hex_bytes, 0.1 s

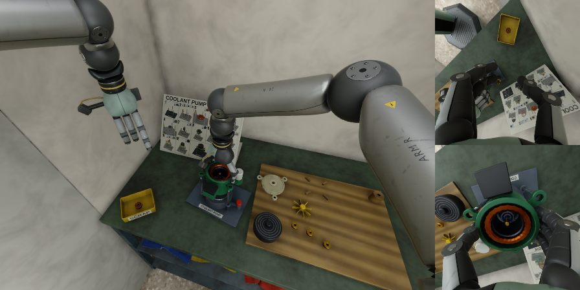R 10 581 431, -2 100 -2, -78 -1 62, 96, tips 0 -57 145, 23 51 147, 0 56 147, -23 52 147. L -259 393 443, 0 100 -1, -51 0 86, 35, tips 0 27 145, 23 -26 146, 0 -26 146, -23 -103 129. Base. Head -1 45. Camera 1617, 0 71 70, 100 0 0

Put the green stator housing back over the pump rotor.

8018008208008008005B7800800800800800800800800800800800800800800800800800800B8B800800800800800800800800800800800800800800800800800
